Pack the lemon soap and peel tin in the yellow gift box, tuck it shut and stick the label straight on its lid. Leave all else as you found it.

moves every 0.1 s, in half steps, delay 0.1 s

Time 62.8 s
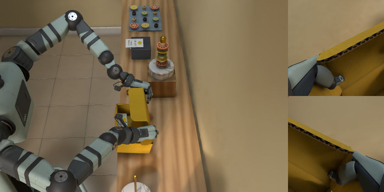C547 R511772448527584547595468502000t513526603i520537604m504537603r492534550e438724365 L507770492534584457406532488000t513476603i518464603m505465603r492466550e422705552

R540504502r500501498e513512526 L541504498
R535504501 L536504497
R525504502 L528504497r500499499
R513504501
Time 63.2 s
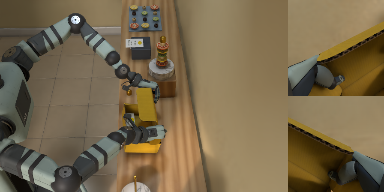C547 R519772449527584548595468502000t513526603i519538604m506538603r492535548e440725369 L515770492534584457406532488000t513475603i519463603m504465603r492465548e425706548

Ri498493497r500501499
hold
hold
hold
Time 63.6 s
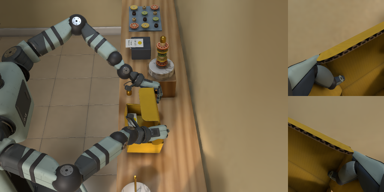C547 R521772449527584547595468502000t513526603i519537604m506538603r492536547e440725370 L517770492534584457406532488000t513475603i519463603m504465603r491464547e426707547

hold
R505506503499500504500 L506506499501500504500
R511506503498500509500 L512506497500500508500
R515506502499500513500 L516508498499500513500
R515506502499500513500 L516508498499500513500
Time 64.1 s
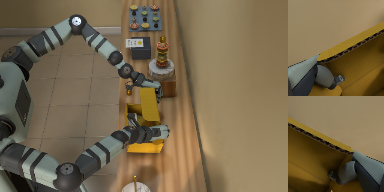C547 R522772449525585547596470502000t513526603i519537604m506538603r492536547e441725372 L518770492532584457405529488000t513475603i519463603m504465603r491464547e427707546

R515508502499500513500 L516508498501500512500
R513508503499500513500 L514510499501500512500
R513508503497500513500 L514510499501500512500
R513508503498500515500 L514510497499500513500
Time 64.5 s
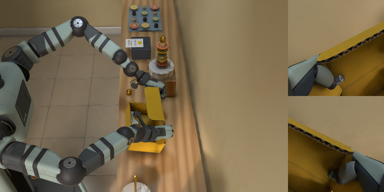C547 R525772449517587547598479502000t513526603i519537604m506538603r492536547e443723376 L521771492524586456403521488000t514475603i519463603m504465603r491464547e429707543

R513508503500500515500 L514510497499500513500
R513508503499500513500 L514510497501500512500
R513508501499500513500 L512510497501500512500
R511508501499500511500 L512510497501500512500t501488497m500506496
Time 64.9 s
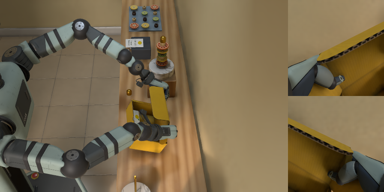C547 R528773449509588546599488502000t513526603i519537604m506538603r492536547e445722382 L524771493516588455401512488000t514475603i519463603m504465603r491464547e431707538

hold
R498504500499500502500
L497506495500500500500
hold
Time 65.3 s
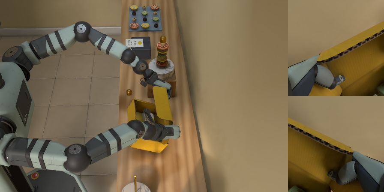C547 R530774450505589545600493502000t513526603i519537604m506538603r492536547e445721386 L526772493512589455401507488000t514475604i519463603m504465603r491464547e433708535

L495504495
R490502500500500494500 L488504495502502493500
R479498499500500485500 L480500495502502485500
R471496499501500481500 L472498495503500481500
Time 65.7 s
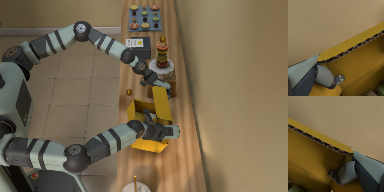C547 R529774450506589546600492502000t513526603i519537604m506538603r492536547e445722385 L526772493513588455401509488000t514475604i519463603m504465603r491464547e432708537

R471496499501500479500 L469498493503500479500e485506533
R471498499501500479500m498496497 L471498493503500479500
R471500499503500479500e484520463 L472500495501500479500
R471500499503500479500e485526465 L472500495501500479500
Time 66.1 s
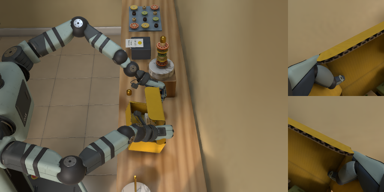C547 R524772449519586546597477502000t513526603i519537604m505538603r492536547e442723375 L520770492526586456403523488000t514475604i519463603m504464603r491464547e428707544

R471500499501500481500e487522472 L472500495503500479500
R473502499501500481500e488516476 L474502494503500481500
R475504500501500481500 L476504496503500481500
R477504500500500484500 L480502495502500483500
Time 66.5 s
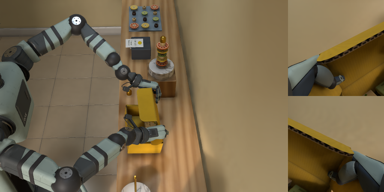C547 R519771449532582548593463501000t513526603i519537604m503538603r492536547e439727368 L515770492539582457408537488000t514475604i519463603m504464603r491464547e425708549

R479504499500500485500 L483502496502500485500
R482502500501500487500 L483502496503502487500
R484502500501500487500 L484502496501500487500
L489502497
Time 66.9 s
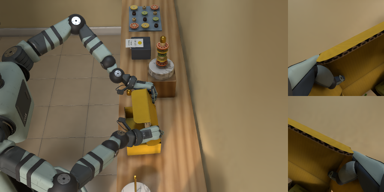C547 R515772448541577549588453501000t513526603i519537604m503538603r492536547e437729364 L512770491547578458413547489000t514475604i519463603m504464603r491464547e423710552

hold
hold
hold
Rt500506499i499497499m501497499 Lt500494499i499502500m500504498
Rt500499500i500501500m500499500 Lt500501500i500501500m500501500
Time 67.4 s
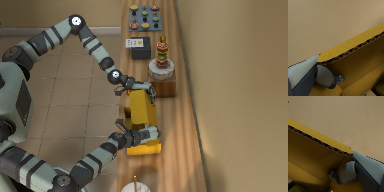C547 R515772448543576549587450501000t513526603i519537604m503538603r492536547e437730363 L511770491550576458414550489000t514475604i519463603m504464604r491464547e423711553

Rm500501500 Li500499500m500499500
Li501498500
Rt500499500i500501501m500502500 Lt500500499i501497500m500499499
Ri500503501m499502500 Lt500501500i500498500m500498500
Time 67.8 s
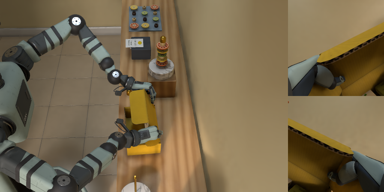C547 R515772448543576549586450501002t513524603i519537604m503539603r492536547e437730363 L511770491550576458414550488002t513477604i519462603m504463604r491464547e423711553

Rt500495500i501509501m499508501r500499502 Lt500505500i500495500m500494500
Rt500490501i501517500m500515502r500499504 Lt500509500i501487501m500486501r500501504
Rt500486501i501518501m500518502r500499505 Lt499513500i501482501m500480501
Rt500483500i500517500m502517501r500499505 Lt499516500i501480501m501479501r500501504
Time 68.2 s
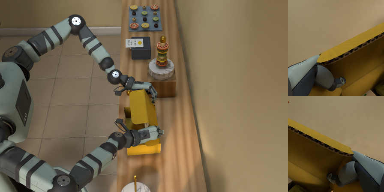C547 R514772448543576549587450501019t513518604i519549605m502550604r492535549e437730363 L511770491550576458414550488017t513483604i520454604m504454604r492465549e423711553

Rt500485499i500512500m502512500r500499505 Lt499515500i500486501m501485501r500501504
Rt500489499m502507500 Li499492501r500501504
Rm502503500
Rt501498500 L500500498502500500500t500501500
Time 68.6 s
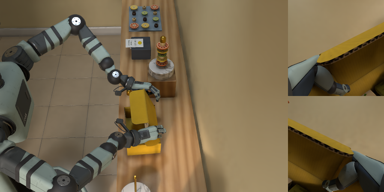C547 R514772448543576549587450501050t513501604i520563605m504564605r492534555e437730364 L511770491550576458414550489050t512499604i520437605m505436605r492466554e423711553

Rt500501500 Lt500499500i500499500r500500501
Rt500503500 Lt500497501
Rt499505500 Lt500496501
Rt499505500 Lt500495501
Rt499505500 Lt500495500
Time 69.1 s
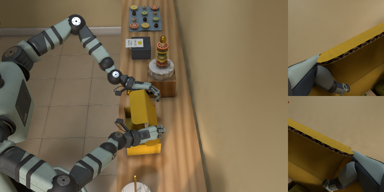C547 R514772448543576549587450501048t513504604i520564605m505564605r492534555e437729364 L511770491550576458414550489049t512497605i520435605m505436605r492466555e423711553

Rt500504501 Lt500496500
Rt500503501 Lt500497500
Rt500502501 Lt500498500
Lt500498500
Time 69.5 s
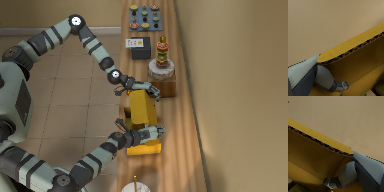C547 R514772448543576549587450501043t513509605i520564605m505564605r492534555e437729364 L511770491550576458414550489044t513492605i520435605m505436605r492466555e423711553

Rt500501500
hold
hold
hold
Rt500499500 Lt499500499
hold
hold
Lt499501500
Rt500499500
hold
hold
Lt500500501
hold
Lt501500501
Lt501500500
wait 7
Rt500500499
hold
hold
hold
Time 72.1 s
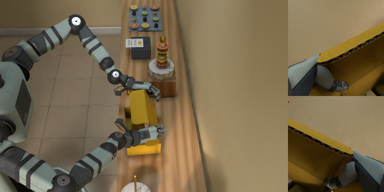C547 R514772448543576549587450501043t513508604i520564605m505564605r492534555e437729364 L511770491550576458414550489044t513492605i520435605m505436605r492466555e423711553

hold
hold
Rt500500501 Lt500499499
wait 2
R498500499 L496498499t499500500
R496498499 L490494500
R491492498500502500500 L484492502498498500500t499501500
R489488497502502501500 L483488504498496500500
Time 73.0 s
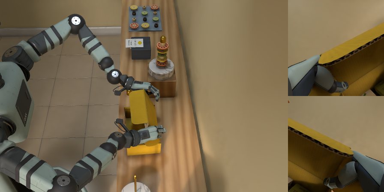C547 R514772448543576549587450501044t513508605i520564605m505564605r492534555e437729363 L510769491550576458414550489044t512492604i520435605m505436605r492466555e422710553

R487484497502504501500 L481488505498496500500t500500501
R487482497t500501500 L481486505498498500500t500499501
R486480495504504501500t500502500 L479482507495496503500t500498500
R483476490509508504500t500503500 L476472512491490504500t500497500
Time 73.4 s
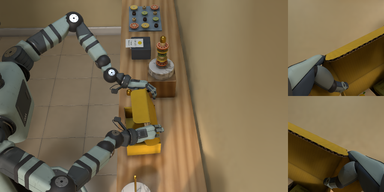C547 R512769448543576549587451499043t513508605i520564605m505565605r492534555e436728362 L506767492550576458414549486044t512492605i520435605m505436605r492466556e420709555

R479470483512512507500t500503500 L471462516487486505500t500497500
R476464479515514509500t500503500 L470458520485484506500t500497500
R474462480515516511500t500503500 L470458520484484508500t500497500
R476464479515516511500t500503500 L470458520484484508500t500497500
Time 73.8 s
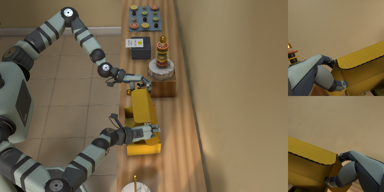C547 R508763444543573552589457486040t513512605i520564605m505565605r492534555e434726358 L501760496551573455414543473040t512488605i520435605m505436605r492466555e415705560

R476470477517518512500 L470464522484482508500
R475484475522522515500e495504489 L472476521480478509500
R475502473527528518500 L476498518474474513500
R476520471530532521500 L480524517467468517500
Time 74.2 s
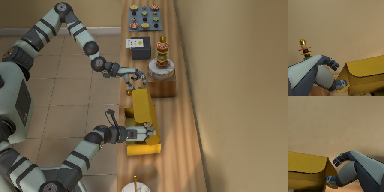C547 R503758439544570556589469468038t513514605i520564605m505565605r492534555e432724355 L495753500553570452417533455038t512486605i520435605m505436605r492466555e409702563

R482526476532534521500 L485540516465464517500e522514488
R490528484530530519500 L490542511467466515500
R498522490525524516500 L498532507472472513500
R503516497517518512500 L504522501480478509500
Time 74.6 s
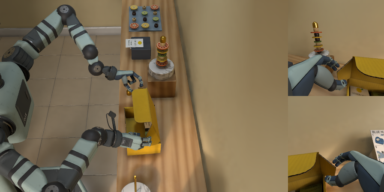C547 R500763435548564560583491444038t513514605i520564605m505565605r492534555e432728356 L493761503558564449428510431038t512486605i520435605m505436605r492466555e411704562

R502510500510512508500 L506512499487486505500
R500506500
R498500500 L500500498498498500500
L498498499
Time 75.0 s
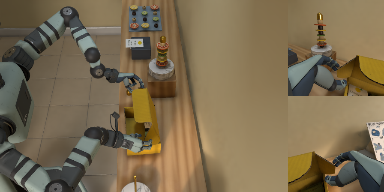C547 R501765435549562561579499438038t513514605i520564605m505565605r492534555e434729359 L494763503560562449434502425038t512486605i520435605m505436605r492466555e415704559

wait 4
L498498500
hold
hold
R500496500t500504500i500498501m500497501 L498496500t500497500i500504500m500504500
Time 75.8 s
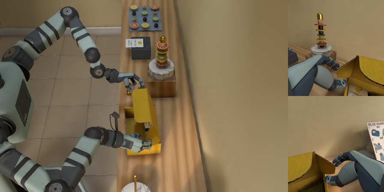C547 R501765435549562561579499438038t513514605i520564605m505565605r492534555e434729359 L494763503560562449434502425038t512486605i520435605m505436605r492466555e415704559

R502496500t500505500i500496501m500495501 L500496502t500495500i500505500m500505500
R502496501502500500500t500505500i500496500m500495500 L502496501500500502500i500505500m500505500
R500496502t500505500i500494500m500494500 L502496500t500495500i500505500m500505500
R502496500t500505500i500494500m500494500 L501494498498500500500t500496500i500505500m500505500
